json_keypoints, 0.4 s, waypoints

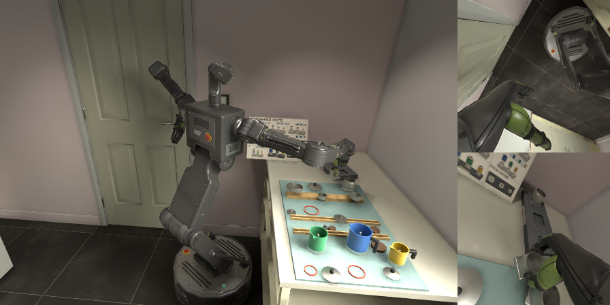R 461 -489 87, 0 1 -100, 91 42 1, 39, tips 15 20 124, 24 75 125, 6 74 125, -10 43 56, -22 42 51. L 24 379 162, -88 -37 -30, -21 -25 94, 96, tips 15 12 123, 21 -106 124, 4 -106 125, -13 -107 122, -28 -104 102. Base. Camera -862 -973 785, 65 64 -42, 71 -71 2
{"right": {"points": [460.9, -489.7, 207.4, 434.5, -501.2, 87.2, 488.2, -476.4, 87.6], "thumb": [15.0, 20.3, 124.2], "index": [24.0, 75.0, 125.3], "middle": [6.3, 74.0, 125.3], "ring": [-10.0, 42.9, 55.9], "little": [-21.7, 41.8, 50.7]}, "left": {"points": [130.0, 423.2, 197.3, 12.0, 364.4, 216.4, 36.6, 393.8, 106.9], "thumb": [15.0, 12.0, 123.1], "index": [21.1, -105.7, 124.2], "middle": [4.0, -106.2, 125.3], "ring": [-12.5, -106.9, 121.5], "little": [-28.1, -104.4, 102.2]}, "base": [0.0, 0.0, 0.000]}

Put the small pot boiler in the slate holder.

{"right": {"points": [549.1, -484.2, 209.2, 528.5, -489.8, 89.1, 571.1, -477.3, 89.4], "thumb": [16.0, 34.4, 121.2], "index": [23.4, 68.6, 124.3], "middle": [6.1, 67.7, 123.5], "ring": [-9.9, 42.6, 55.9], "little": [-21.1, 41.0, 51.4]}, "left": {"points": [131.3, 423.1, 197.1, 13.3, 364.2, 216.5, 37.7, 393.6, 107.0]}, "base": [-0.1, 0.0, -0.001]}
